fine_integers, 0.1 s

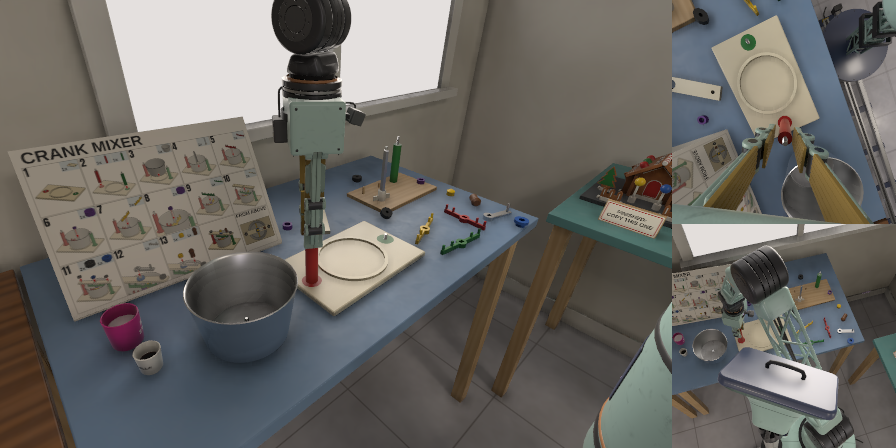R 534 398 133, 1 1 -100, -98 21 0, 35. Base. Camera -10 607 488, 78 -37 -51, -41 -91 3
53371,39846,13301,-19635,24412,35,3475,0,0,0

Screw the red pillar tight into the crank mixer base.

53316,39925,13301,-23670,20532,59,3477,3,2,0
